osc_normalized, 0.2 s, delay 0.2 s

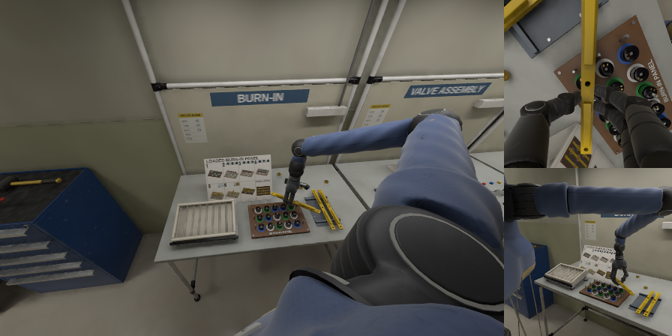R 514 -629 94, -1 0 -100, -41 91 0, 16, tips 0 -21 176, 15 17 178, -15 18 177. Base. Camera 123 -62 889, 62 -45 -64, -59 -81 0

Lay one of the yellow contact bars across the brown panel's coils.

[0.083, 0.135, 0.015, -0.001, 0.001, 0.218, 0.98, 0.000, 0.000, 0.000, 0.000, 0.000, 0.000, 0.000, 0.000, 0.000, 0.000, 0.000, 0.000]
